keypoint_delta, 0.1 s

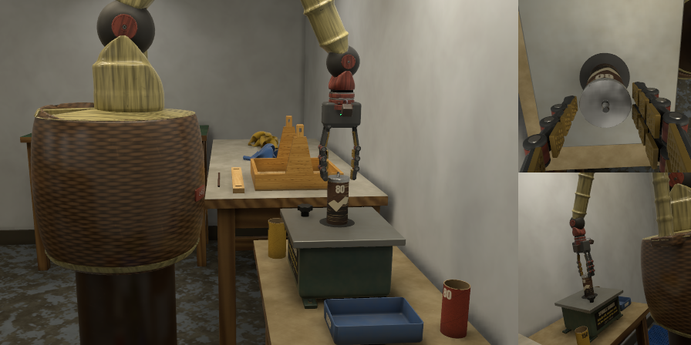R 205 269 1315, -1 100 -1, -100 -1 -6, 62. Base. Camera 574, 0 20 98, 100 0 0

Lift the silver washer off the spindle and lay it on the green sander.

R500500500488500499511500500 B500500500
